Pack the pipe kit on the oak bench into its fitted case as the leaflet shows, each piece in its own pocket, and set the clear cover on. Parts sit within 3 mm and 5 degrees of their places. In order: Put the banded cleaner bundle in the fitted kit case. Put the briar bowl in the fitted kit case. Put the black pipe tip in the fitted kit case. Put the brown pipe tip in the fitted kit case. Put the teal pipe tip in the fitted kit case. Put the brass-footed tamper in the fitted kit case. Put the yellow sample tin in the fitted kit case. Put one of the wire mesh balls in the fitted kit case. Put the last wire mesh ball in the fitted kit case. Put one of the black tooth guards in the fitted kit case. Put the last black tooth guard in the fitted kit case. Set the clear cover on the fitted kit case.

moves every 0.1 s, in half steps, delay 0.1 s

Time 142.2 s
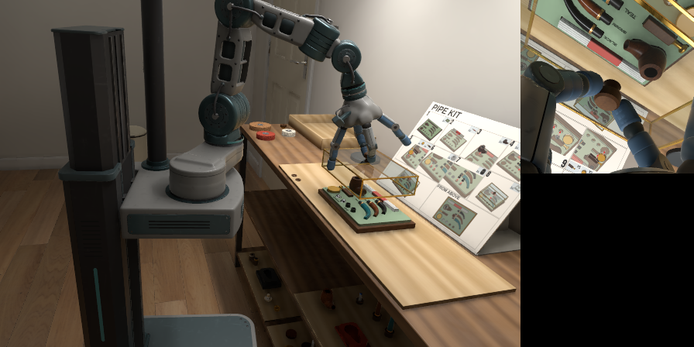C521 R578576493537593502493500600019t500481657i603500653m500520657r397500653e488491512

R500550470
R498538490
R499520498498502501500
hold
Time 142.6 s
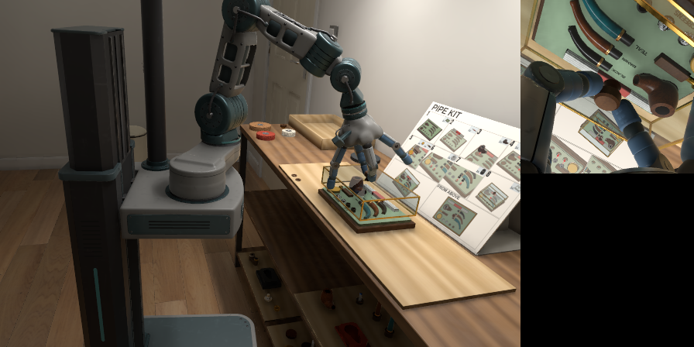C521 R578585487537593502493500600019t500481657i603500653m500520657r397500653e493493508

hold
hold
R501504502500498500500
R499508503
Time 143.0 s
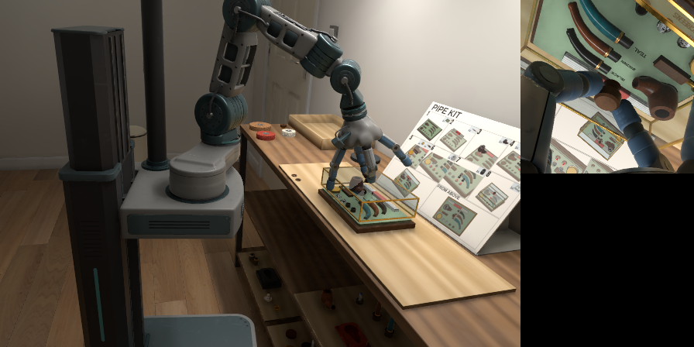C521 R578586487536593502493501600019t500481657i603500653m500520657r397500653e493493508

R498510501
R499510498
R499510498
R500508500
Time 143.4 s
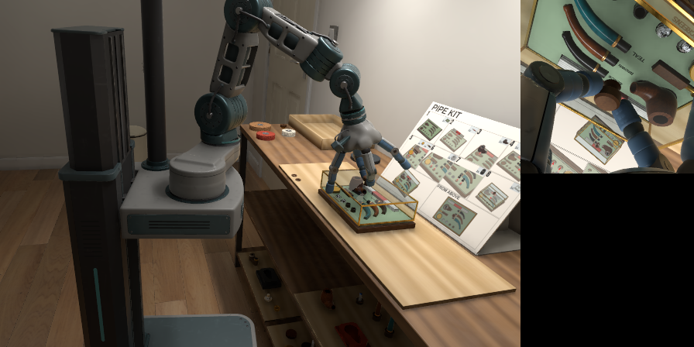C521 R577588487536593502493501600019t500481657i603500653m500520657r397500653e494493507

hold
hold
hold
R500500500t500502499m500496498
Rt500501500m500501500
Rt500498500m500502500
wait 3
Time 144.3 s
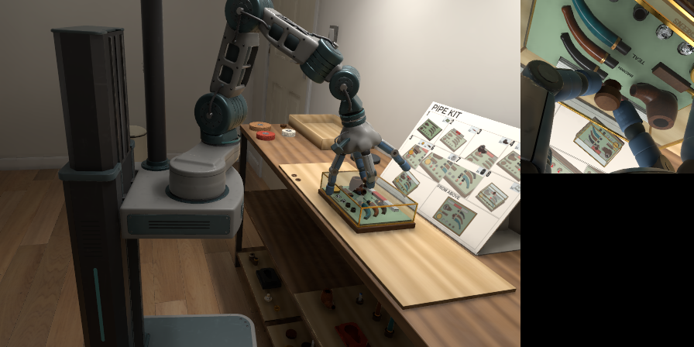C521 R578589487536593502493501600023t500479657i603500653m500522657r397500653e495494507

Rt500499500i507500496r493500496
Ri513500492r487500492
Ri516500489r484500489
Rt500499500i513500490r487500490
Ri509500492r491500492
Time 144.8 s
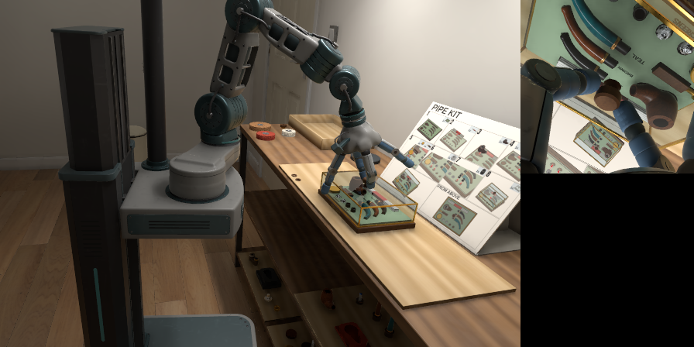C521 R578589487536593502493501600024t500478657i616500645m500522657r384500645e495494507

R500484500t500488500i506500495m500512500r494500495
R499458498t500478500m500523500
R493428499
R479402498501500497500t500489500
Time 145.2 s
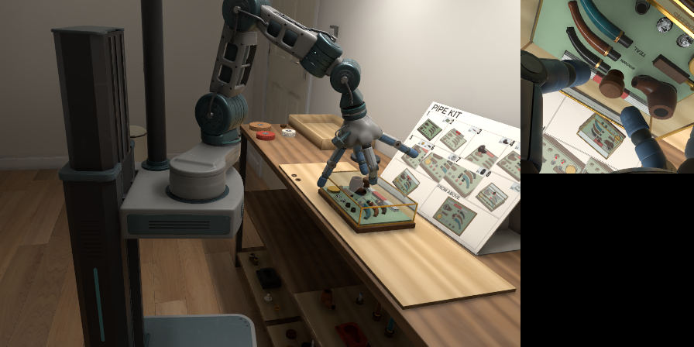C521 R577583487536593502493501600055t500462657i624500638m500536658r376500638e493493508

R458392495503500497500
R437396491503498497500
R421416489503498497500
R412438489503500497500e440502542
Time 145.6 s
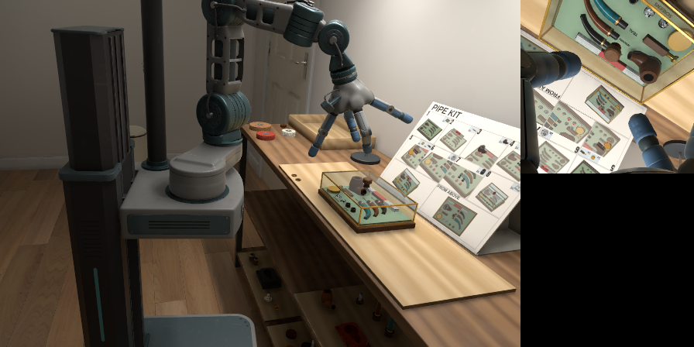C521 R567562486540592503492500600070t500456657i624500638m500545657r376500638e480491514

R419462490503500497500
R433482493
R458496495
R480500496
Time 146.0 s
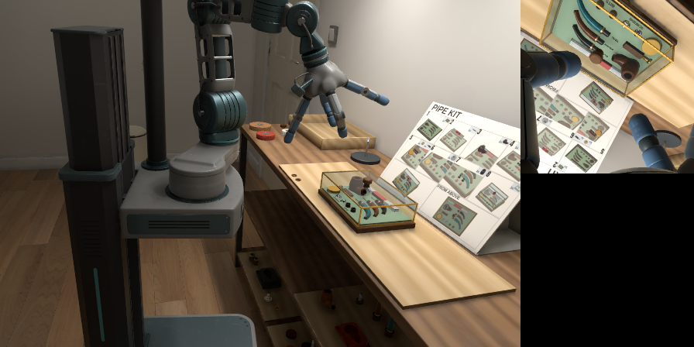C521 R552554484542591504492499600070t500456657i624500638m500545657r376500638e470492523

R495500498
hold
hold
hold
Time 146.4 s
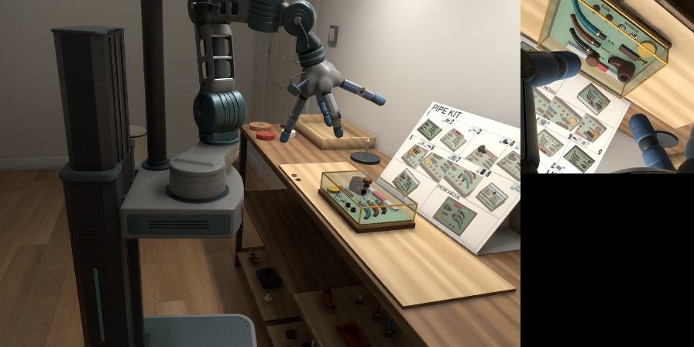C521 R550554484541591504492499600070t500456657i624500638m500545657r376500638e469492524

hold
hold
hold
hold
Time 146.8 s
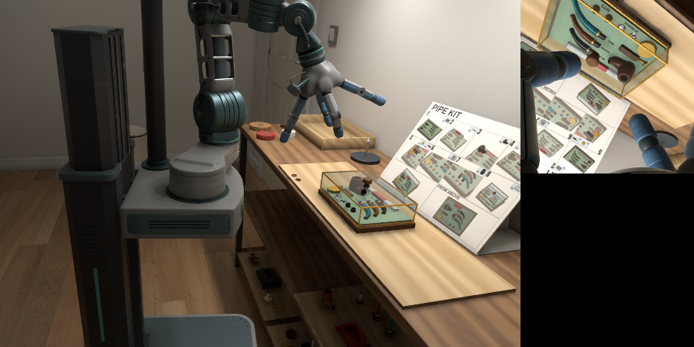C521 R550554484541591505492499600070t500456657i624500638m500545657r376500638e469492524

hold
hold
hold
hold
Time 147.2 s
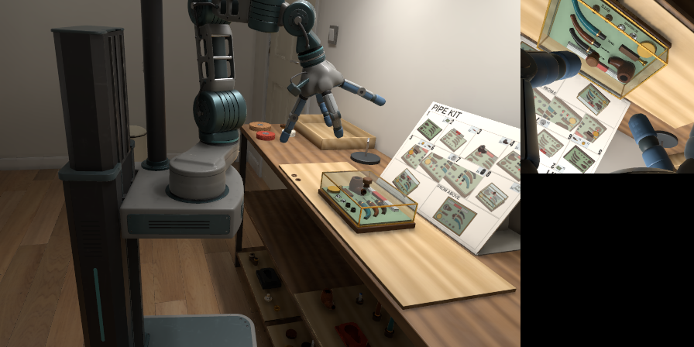C521 R550554484541591505492499600070t500456657i624500638m500545657r376500638e469492524

done
